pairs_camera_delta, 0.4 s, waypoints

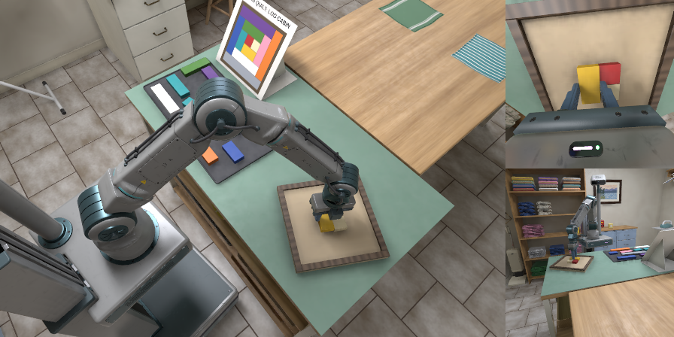R 217 141 991, 0 51 86, 99 -14 9, 39. Base. Camera 973, 1 -51 -86

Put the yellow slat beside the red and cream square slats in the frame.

position x=+0 y=+2 z=+3 grip=+15 | base forward=+0 left=+0 turn_left=+0.0
